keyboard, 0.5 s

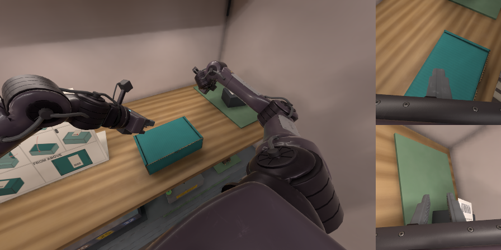R 146 393 722, 36 54 76, 61 -75 24, 29. L -136 335 342, 40 72 56, 81 0 -58, 0. Base. Head -40 45. Camera 500, 0 71 70, 100 0 0

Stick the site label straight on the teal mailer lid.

R> d7 r1 w5 e3 l4
